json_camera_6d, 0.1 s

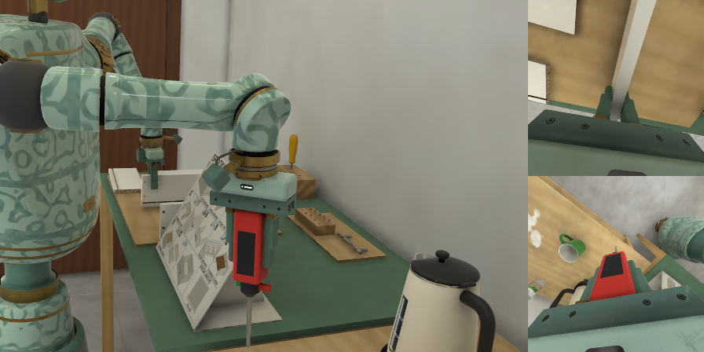R -18 112 837, -3 96 27, -93 -13 33, 42. L -338 25 1808, -2 95 30, 38 29 -88, 15. Base. Camera 644, 7 -96 -28
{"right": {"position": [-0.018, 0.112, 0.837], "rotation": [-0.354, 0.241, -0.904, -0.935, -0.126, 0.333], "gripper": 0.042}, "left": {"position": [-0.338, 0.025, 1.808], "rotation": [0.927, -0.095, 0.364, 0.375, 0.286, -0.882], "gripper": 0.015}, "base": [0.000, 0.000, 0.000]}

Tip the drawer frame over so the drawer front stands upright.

{"right": {"position": [-0.018, 0.111, 0.837], "rotation": [-0.354, 0.242, -0.904, -0.935, -0.125, 0.333], "gripper": 0.032}, "left": {"position": [-0.347, 0.037, 1.809], "rotation": [0.925, -0.045, 0.378, 0.375, 0.287, -0.882], "gripper": 0.013}, "base": [0.000, 0.000, 0.000]}
